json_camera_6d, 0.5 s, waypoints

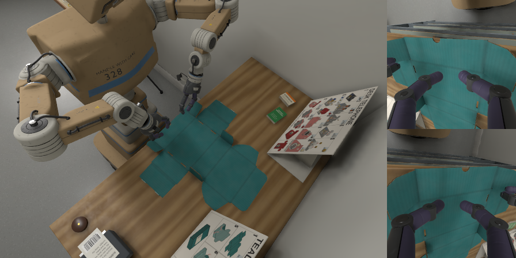R -124 7 927, 30 22 93, 59 -81 0, 23, tips 0 -19 145, 0 21 147. L -32 -86 987, -24 77 59, 56 -38 73, 23, tips 0 19 146, 0 -21 147. Base. Camera 1755, 8 -46 -88
{"right": {"position": [-0.124, 0.007, 0.927], "rotation": [-0.748, -0.551, 0.370, 0.593, -0.806, -0.001], "gripper": 0.023, "thumb": [0.000, -0.019, 0.145], "index": [0.000, 0.021, 0.147]}, "left": {"position": [-0.032, -0.086, 0.987], "rotation": [-0.790, -0.510, 0.340, 0.562, -0.381, 0.734], "gripper": 0.023, "thumb": [0.000, 0.019, 0.146], "index": [0.000, -0.021, 0.147]}, "base": [0.000, 0.000, 0.000]}

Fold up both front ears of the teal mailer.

{"right": {"position": [-0.156, 0.036, 0.904], "rotation": [-0.749, -0.549, 0.371, 0.587, -0.809, -0.013], "gripper": 0.025, "thumb": [0.000, -0.021, 0.146], "index": [0.000, 0.021, 0.146]}, "left": {"position": [-0.001, -0.120, 1.003], "rotation": [-0.789, -0.510, 0.342, 0.561, -0.371, 0.740], "gripper": 0.025, "thumb": [0.000, 0.021, 0.146], "index": [0.000, -0.022, 0.147]}, "base": [0.000, 0.000, 0.000]}
